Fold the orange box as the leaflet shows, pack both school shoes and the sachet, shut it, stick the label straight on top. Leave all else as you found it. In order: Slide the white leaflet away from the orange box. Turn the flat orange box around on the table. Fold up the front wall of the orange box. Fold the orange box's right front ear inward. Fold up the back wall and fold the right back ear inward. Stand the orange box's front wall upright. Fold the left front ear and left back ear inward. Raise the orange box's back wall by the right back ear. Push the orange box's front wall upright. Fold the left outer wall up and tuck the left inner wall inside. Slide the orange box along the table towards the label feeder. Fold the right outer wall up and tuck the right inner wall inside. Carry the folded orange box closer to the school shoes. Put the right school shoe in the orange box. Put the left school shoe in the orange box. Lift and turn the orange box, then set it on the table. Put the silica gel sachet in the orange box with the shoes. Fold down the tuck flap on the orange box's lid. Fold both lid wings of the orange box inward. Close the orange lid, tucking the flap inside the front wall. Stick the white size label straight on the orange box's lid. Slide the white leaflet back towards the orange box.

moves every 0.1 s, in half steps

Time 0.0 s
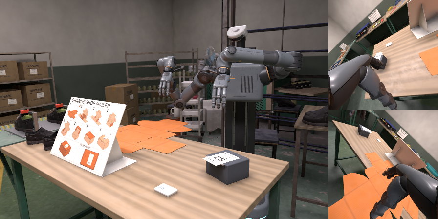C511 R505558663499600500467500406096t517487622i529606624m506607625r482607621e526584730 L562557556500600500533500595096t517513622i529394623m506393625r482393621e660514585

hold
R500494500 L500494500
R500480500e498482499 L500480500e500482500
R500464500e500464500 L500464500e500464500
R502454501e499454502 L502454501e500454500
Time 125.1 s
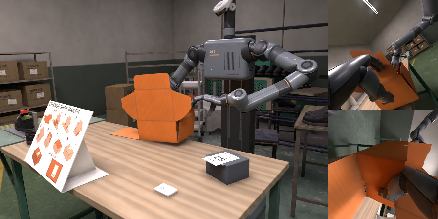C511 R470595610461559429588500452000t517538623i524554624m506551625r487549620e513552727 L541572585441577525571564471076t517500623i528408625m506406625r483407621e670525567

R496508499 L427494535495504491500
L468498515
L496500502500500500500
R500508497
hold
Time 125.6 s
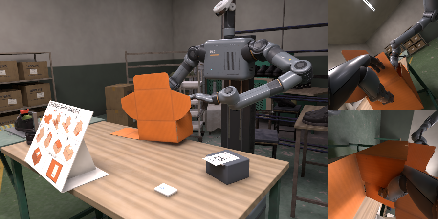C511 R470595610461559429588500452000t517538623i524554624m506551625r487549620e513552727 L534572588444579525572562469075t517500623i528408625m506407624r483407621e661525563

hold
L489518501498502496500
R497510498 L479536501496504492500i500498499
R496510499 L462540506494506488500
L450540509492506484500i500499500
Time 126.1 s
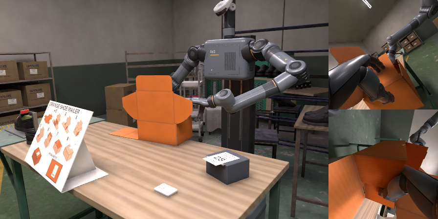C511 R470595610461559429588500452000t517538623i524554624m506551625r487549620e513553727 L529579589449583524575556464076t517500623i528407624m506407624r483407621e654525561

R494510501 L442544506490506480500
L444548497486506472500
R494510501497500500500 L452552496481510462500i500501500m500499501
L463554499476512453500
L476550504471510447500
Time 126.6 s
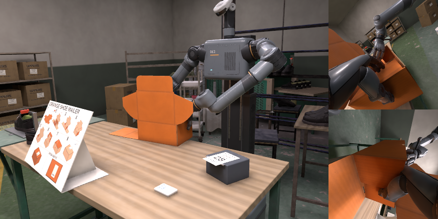C511 R470595610461559430588501452000t517538623i524554624m506551625r487550620e513552727 L518592589481597513584523451077t517500623i528407624m506406625r483407621e623509554

L488542503466508449500
R496510499 L498526496477504467500
L499510494i500501500
hold
Lm500501500
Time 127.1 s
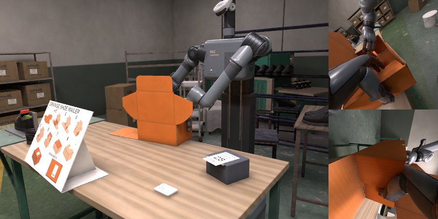C511 R470595610461559430588501452000t517538623i524554624m506551625r487550620e513553727 L518596588500600501585501448077t517500623i528407624m506406625r483407621e602492560

Li500501501
hold
hold
L500506497498500499500t500498500
L501510496498500496500t500491501i500503500m500502500r500505500
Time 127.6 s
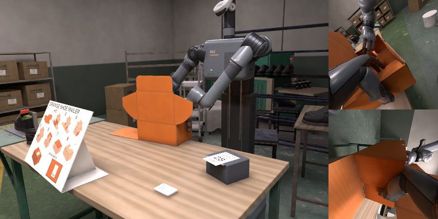C511 R470595610461559429588500452000t517538623i524554624m506551625r487550620e513553727 L518597588500600500585500447076t517499623i528407625m506406625r483407621e602492560

L499512494498500496500t500492501
L499510494498500496500i500504500m500503500
L499512494i500504500m500503500r500502500
L499514494498500496500
R496510502 L501514496
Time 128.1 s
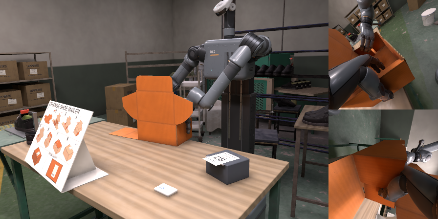C511 R470595610461559429588500452000t517538623i524554624m506551625r487550620e513553727 L519599586503600499585497447067t517493624i527410625m506410625r484412621e600492561

L501512496t500498500
L502512497i500501500
L504512498t500496500i500503500m500502500r500501500
L504512498r500503500
L504512498m500502500
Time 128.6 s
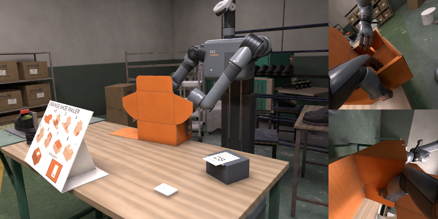C511 R469595610461559429588500452000t517538623i524554624m506551625r487550620e513552727 L520601586503600499585497448062t517490624i527412625m506411625r484414621e601493561

L505510496500500500500t499499500
L505508496
L505504496502500501500t499496499i500505500m500503500r500504500
L505502496502500504500t500496499
R498510499 L506500495t501495500m500503500r500501500
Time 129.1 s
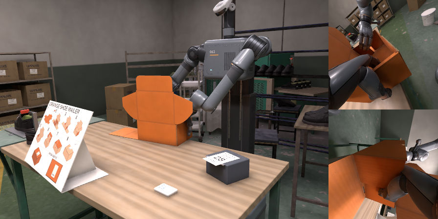C511 R469595610461559429588500452000t517538623i524554624m506551625r487550620e513552727 L521602585501600499585499447055t516486623i527415625m506414625r484417621e603495560

L505498494502500501500t501496500i500504500m500504500r500501499
L504498495503500502500t501496500i500505500m500504500
Lt500496500m500504500r500501500
L501502498i500505500m500504500r500501500
R498500499500500500500 Lt500497500i500505500m500504500
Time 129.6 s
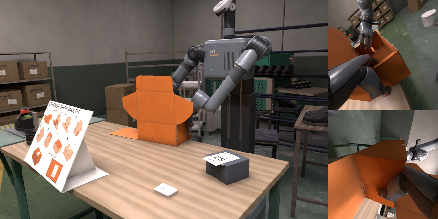C511 R469595610461559430588501452000t517538623i524554624m506551625r487550620e513553727 L522601584500600501585501447046t517481624i527419625m506418625r484418621e606496558

Lt500497499i500505499m500504499
R498502499 Lt500496499i500505499m500504499r500501500
L500500500t500496499i500505499m500504499
Rt501511496m500493495 Lt500496500i500505500m500504500r500501500
Lt500496500i500505500r500501500
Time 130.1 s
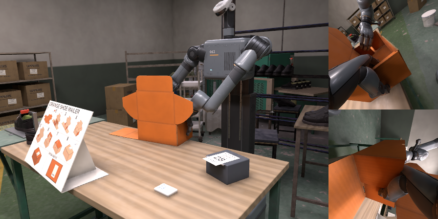C511 R469595610461560430587501452000t517538623i524554624m506552624r487550620e513552727 L522601584500600501585501447036t517475623i526424624m506423624r484419621e606496558

Lt500495500i500506500m500504500r500501500
Lt500494499i499506500m500504500r500501500
Lt501492498i499507499m500505499r500502500
L501498498499500502500t501491498i499507499m500505499
L504498498500500503500t501490498i500507499r500502500
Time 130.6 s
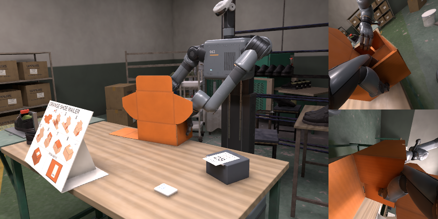C511 R469595610461559430588501452000t517538623i524554624m506551624r487550620e513552727 L522601584499600500585501447026t517471622i526429624m506428624r485421621e606496558

L504498498t501490498i500506499m500503500r500502500
L505498496502500504500t501489497i499508498m500504499r500502500
L505498496t501489497i499510498m500506499r500502500
L506498495502500504500t501488497r500502500
Lt501488497i499511498m500506499r500503500
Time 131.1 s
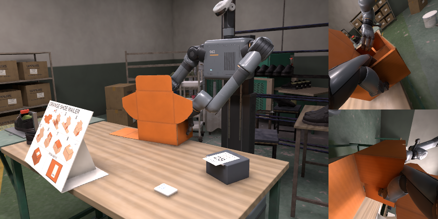C511 R469595610461559430588501452000t517538623i524554624m506551624r487550620e513552727 L523601583496600502585504447024t517469622i526429624m506428624r485423621e610497557

L501498498502500501500t501487496i499512497m500507498
Lt501485496i499513497m500508498r500503500
Lt502484495i499513497m500508498r500503500
hold
Lt502482494i499515497m500509498r500503499
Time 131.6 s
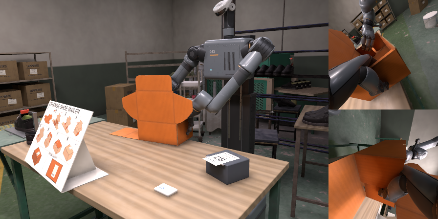C511 R469595610461559430587501452000t517538623i524554624m506551624r487550620e513552727 L523600583496600502585505448023t517468622i526430625m506429625r485428621e611498556

Lt502481493i499515496m500509497r500503499
Lt502479493i499516496m500510497
Lt502478492i499516495r500502500
hold
Rm500494497r500497498 L500498500t503477491i499516495m500509497r500502500
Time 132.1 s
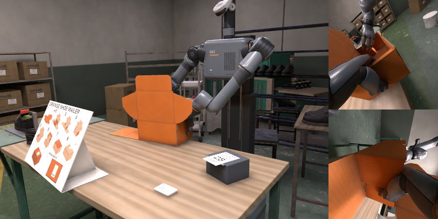C511 R469595610461559430587501452000t517538623i524554624m506551624r487550620e513552727 L524600583496600502585505448017t516466622i525433624m506432624r485431620e611498556

hold
hold
Lt503479492m500507498r500502500
hold
hold
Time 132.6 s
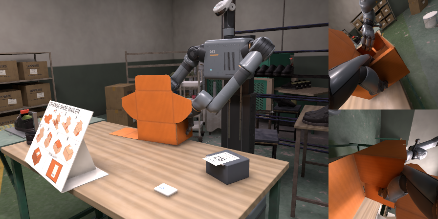C511 R469595610461559430588501452000t517538623i524554624m506551624r487549620e513552727 L524600583496600502585505448012t517464622i525436624m506435624r486433620e611498556

Lt503479492i499513496m500507498r500502500
hold
hold
L499500502502500501500i499513496m500507498r500502500
Rt500511496r500499499 L499498502502500504500
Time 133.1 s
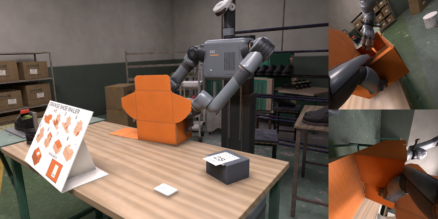C511 R469595610461559430588501452000t517538623i524554624m506551624r487549619e513552727 L524600583495600503585506448006t516461621i525439623m506438623r486436620e611498556

L500498500504500505500
Lt504480491m500505498r500502500
L500498500502500504500i499511496m500506498
hold
Lt503479491i499511496r500502500
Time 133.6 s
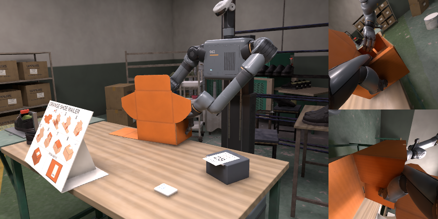C511 R469595610461559430588501452000t517538623i524554624m506551624r487549619e513552727 L524600583493600504585508448005t517461621i525440623m506440623r486438620e614500556

hold
Rr500499500 Lr500502500
Li499511496
L500498500502500504500
L500498500504500505500
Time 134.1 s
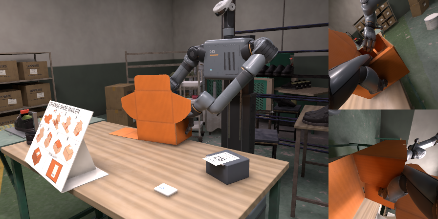C511 R469595610461559430588501452000t517538623i524554624m506551624r487549620e513552727 L524600583491600505585510448004t516461621i525441623m506440623r486439620e614500555

L500498500504500505500t504479491r500503499
hold
hold
L495508504495500491500t503482493i499510497
L494516505489500481500t503486495i500508498m500504499r500502499
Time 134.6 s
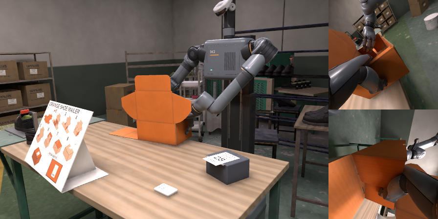C511 R469595610461559430588501452000t517538623i524554624m506551624r487549620e513552727 L524601583494600503585507447004t517461622i525440624m506440623r486439620e614501556

L495518504491500485500t502489496i500506498m500503499
L497520500493500492500t502491497i500505498r500501500
L501524498t502492498i500503499m500501500r500499500
L501532498t501493498
L501536498i500502500
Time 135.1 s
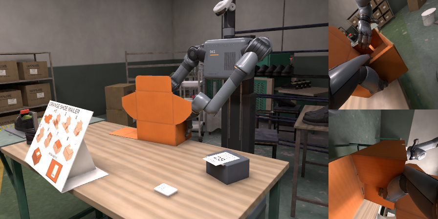C511 R469595610461559430588501452000t517538623i524554624m506551624r487549620e513552727 L523604584499600500585501447006t517463622i525441623m506440624r486439620e606498558

L504538498i500503500
L504536498r500499501
Lt501492498
L504536498502500497500i500502499
Lt501492498r500501500
